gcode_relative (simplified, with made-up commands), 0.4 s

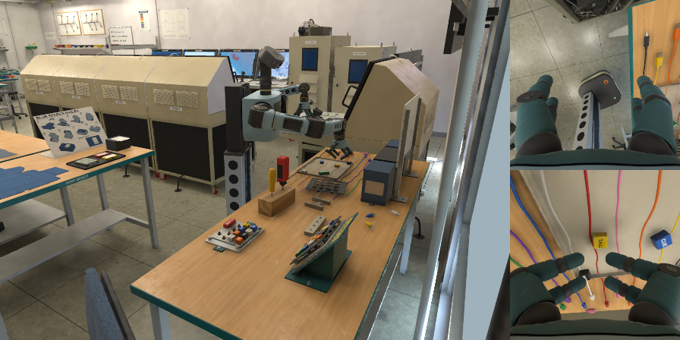R 460 153 50, 8 18 -98, -90 43 0, 24, tips 19 -20 109, 19 20 109, -19 20 109, -19 -20 109. L 202 472 196, 0 0 -100, 86 -50 0, 112, tips 19 66 131, 19 -66 131, -19 -66 131, -19 66 131. Base. Camera 478 -1835 703, -24 91 -35, 97 25 -1

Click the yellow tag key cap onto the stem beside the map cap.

T1 G91 G1 X-0.8 Y2.3 Z-0.1 A0.0 B0.0 C0.0 S23.4
T2 G91 G1 X0.0 Y-0.3 Z0.2
